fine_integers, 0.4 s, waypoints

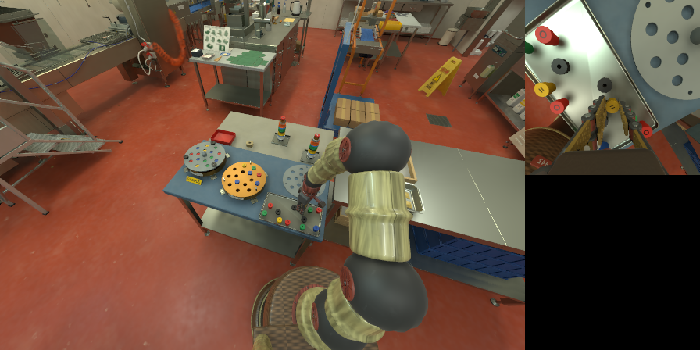R 489 -41 895, 1 -1 -100, 64 -77 1, 26. Camera 53 189 1761, 61 -2 -79, -2 -100 0
48941,-4094,89513,29440,10701,87,2581

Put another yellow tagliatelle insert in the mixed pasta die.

50442,-2106,94643,29444,10702,80,1702
